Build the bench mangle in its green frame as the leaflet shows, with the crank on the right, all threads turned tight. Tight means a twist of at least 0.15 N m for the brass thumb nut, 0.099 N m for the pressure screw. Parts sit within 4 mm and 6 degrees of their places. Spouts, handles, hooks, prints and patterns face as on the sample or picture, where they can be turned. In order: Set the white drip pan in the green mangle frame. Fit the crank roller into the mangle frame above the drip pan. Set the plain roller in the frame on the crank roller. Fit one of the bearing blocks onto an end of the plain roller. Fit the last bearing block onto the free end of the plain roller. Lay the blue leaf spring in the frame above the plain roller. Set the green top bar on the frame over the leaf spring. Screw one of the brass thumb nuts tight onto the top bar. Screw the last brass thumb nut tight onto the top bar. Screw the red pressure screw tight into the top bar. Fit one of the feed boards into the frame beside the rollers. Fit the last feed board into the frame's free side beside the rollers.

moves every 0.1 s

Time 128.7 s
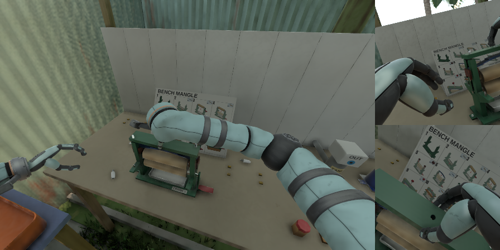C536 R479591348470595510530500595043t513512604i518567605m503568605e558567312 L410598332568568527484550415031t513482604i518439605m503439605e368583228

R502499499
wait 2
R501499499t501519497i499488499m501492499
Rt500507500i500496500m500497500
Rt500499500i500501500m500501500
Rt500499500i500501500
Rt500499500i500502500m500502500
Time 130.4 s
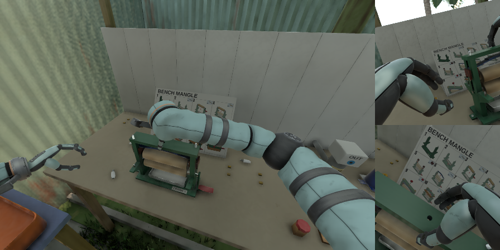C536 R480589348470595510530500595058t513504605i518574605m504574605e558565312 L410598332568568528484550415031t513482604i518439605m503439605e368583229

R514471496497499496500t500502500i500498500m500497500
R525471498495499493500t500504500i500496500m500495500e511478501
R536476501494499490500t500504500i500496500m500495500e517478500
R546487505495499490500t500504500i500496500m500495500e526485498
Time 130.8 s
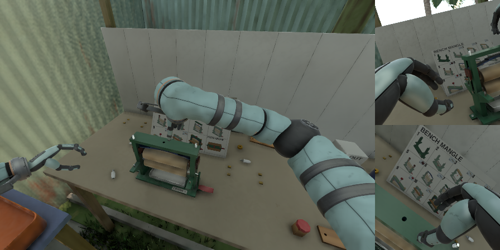C536 R491577347480598503529503596052t513507605i518571605m504570605e564555313 L410598332568568528484551415031t513482604i518439605m503439605e369583229

R551497510496500491500t500504500i500496500m500496500e532496496
R552504514497500493500t500504500i500496500e532506494
R551509516497500494500t500504500m500498500e533514492
R550513517498500495500t500506500i500496500m500498500e530518491
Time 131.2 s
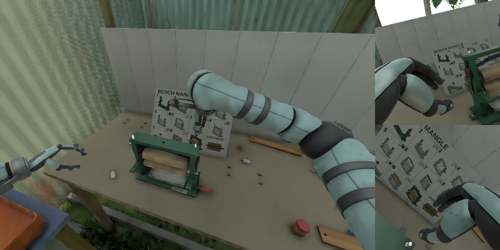C536 R513579353491600498529505596043t513511605i518567605m504567605e579557310 L410598332568568528484551415031t513482604i518439605m503439605e368583229

R548516518499501496500t500501500i500499500m500499500e527521490
R546518519500501497500t500505499i500496499m500498499e524523489
R545521520500500497500t500499500i500501500m500501500
R544523522i500501500m500501500
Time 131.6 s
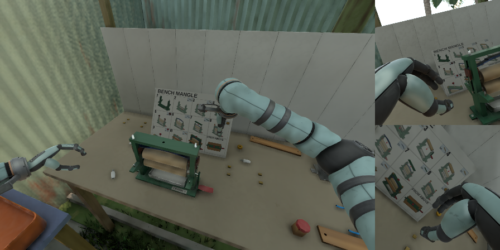C536 R534588362496600496529505595037t513515604i518564605m504565605e590566305 L409598332568568528484550415031t513482604i518439605m503439605e368583229

R542525523500501498500
R539528524
R537530525501500498500
R534531526
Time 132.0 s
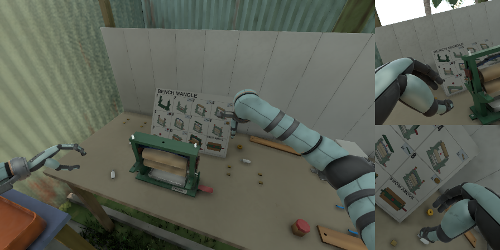C536 R551600373499600496530504595040t513513605i518566605m504566605e596574300 L409598332568568528484550415031t513482604i518439605m503439605e368583228

R532533527
R530535527502501500500
R528536527
R526536527502500499500
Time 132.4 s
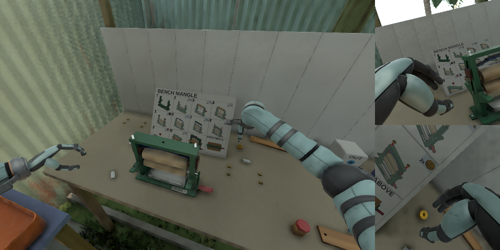C536 R565616386499600497531504595041t513513605i518566605m504566605e594580299 L409597332568568528484550415031t513482604i518439605m503439605e368583228

R523536526
R518533522502501500500
R513528517503501500500
R508520511
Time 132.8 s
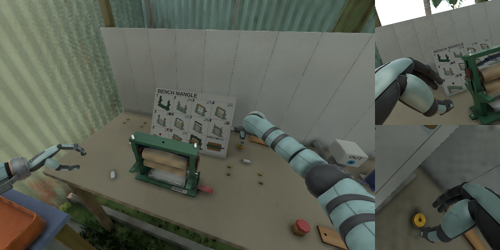C536 R573630395500600498531502595041t513513605i518566605m504566605e587583302 L409598332568568528484550415031t513482604i518439605m503439605e368583228

R504512505
R501505501
hold
R500498499
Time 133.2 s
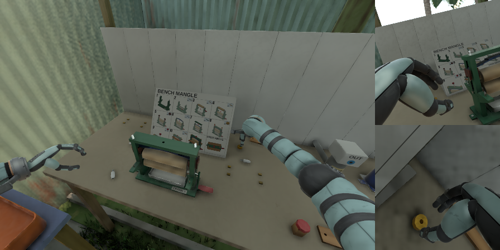C536 R575635397500600499531501595041t513513605i518566605m504566605e584584303 L409598332568568528484550415031t513482604i518439605m503439605e368583228

hold
R500499499
R500503499
R500508499
R499512498
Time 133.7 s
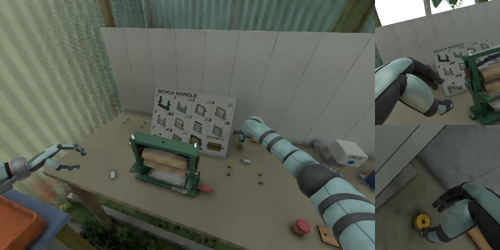C536 R575638398500600500531500595041t513513605i518566605m504566605e583584303 L409598332568568528484550415031t513482604i518439605m503439605e368583228

R499514498501500500500
R499512499
R500508498
R500503498
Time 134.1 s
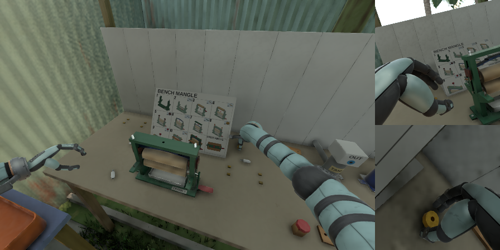C536 R574643397500600500531500595041t513513605i518566605m504566605e581586303 L409598332568568528484550415031t513482604i518439605m503439605e368583228

hold
hold
Rt500503500i500497500m500497500
Rt500509500i500492500m500492500
Rt500512500i500488500m500488500
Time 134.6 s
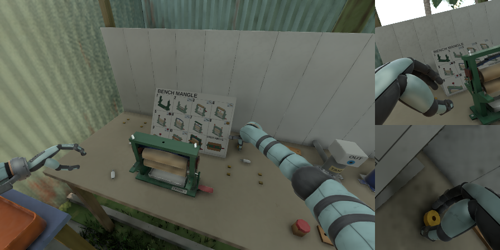C536 R574644398500600500531500595032t513517605i518561605m504562605e581586303 L409598332568568528484550415031t513482604i518439605m503439605e368583228

Rt500505500i500497500m500499500 L501498499
Ri500499500m500499500
Rt500502499i500498499m500499499
R501499498t500509498i500492499m500495499
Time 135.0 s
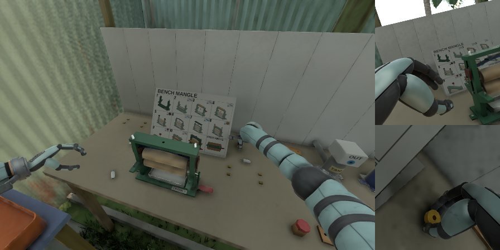C536 R574644398500600500531500595024t513521604i518557605m504558605e581586303 L409597332568568528484550415031t513482604i518439605m503439605e368583228

Rt501514496i500489497m500493498
Rm500495499
Rt501513497
Rt501513496m500495499
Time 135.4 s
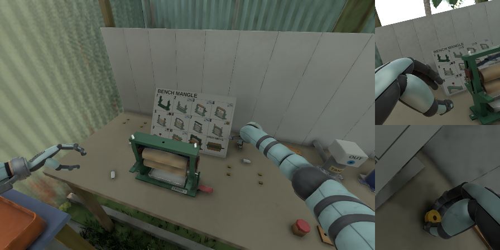C536 R574644397500600500531500595020t513523604i518555605m503557605e581586303 L409597332568568528484550415031t513482604i518439605m503439605e368583228

Ri499492498
Rt501514496
hold
Ri499491497
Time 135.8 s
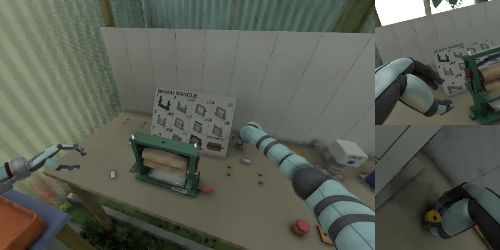C536 R574644397500600500531500595020t513524604i518555605m503557605e581586303 L409597332568568528484550415031t513482604i518439605m503439605e368583228

R500499499t501514496
hold
hold
R500498498
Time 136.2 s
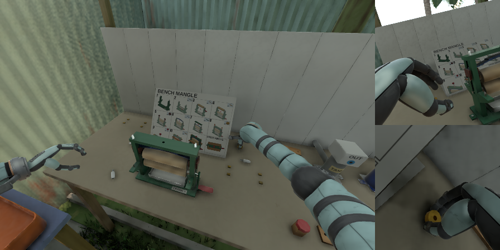C536 R574644398500600500531500595019t513523604i518555605m503556605e581586303 L409597332568568528484550415031t513482604i518439605m503439605e368583228

hold
hold
R501491498
R500483497500499501500
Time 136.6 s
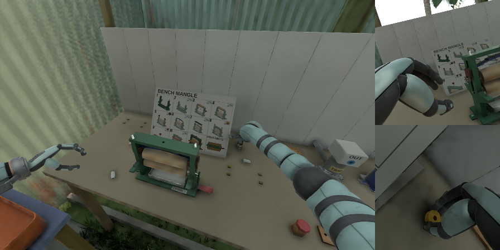C536 R574642397500600500531500595020t513523604i518555605m503556605e582586303 L409597332568568527484550415031t513482604i518439605m503439605e368583228

R497476493500496501500
R493471487499494501500
R487466479499492502500e527493490
R482461472499490502500
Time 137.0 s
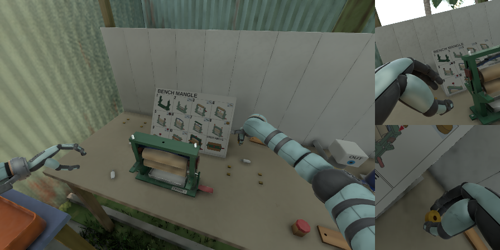C536 R569629391498600500521501598020t513523604i518555605m503556605e591584299 L409597332568568527484550415031t513482604i518439605m503439605e368583228

R478460467498489502500
R476460466498489502500
R475461466498489502500m501494498
R473460466498489502500
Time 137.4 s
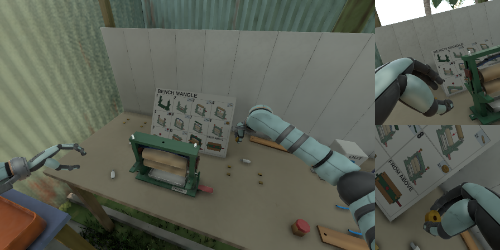C536 R558612376496600498505503600019t513523604i518555605m504556605e602580295 L409597332568568527484550415031t513482604i518439605m503439605e368583229

R472460467498488501500
R471460468498486501500
R469461470498485501500
R467462473498483501500
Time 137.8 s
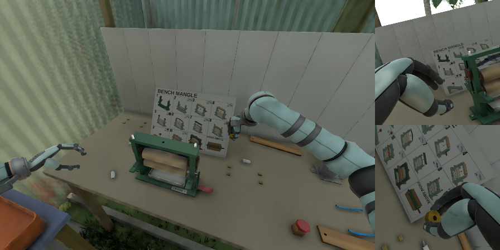C536 R545595363496600495484504599019t513523604i518555605m504556605e604573295 L409597332568568528484550415031t513482604i518439605m503439605e368583229

R462464475498480501500
R458467476499478500500
R455472476501479500500
R453478475502480500500
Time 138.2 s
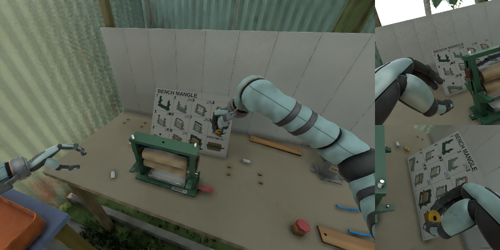C536 R529584354498600494457504590019t513523604i518555605m504556605e599567300 L409597332568568528484550415031t513482604i518439605m503439605e368583229

R455484475503482500500
R459490475503485500500
R467495479503488501500e480505509
R476500484503490501500
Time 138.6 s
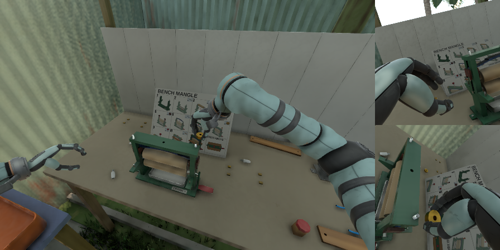C536 R509580343500600500436500577019t513523604i518555605m504556605e590566305 L410598332568568528484550415031t513482604i518439605m503439605e368583229

R488506490502494501500
R497510495
R501506498500499500500
R501501499
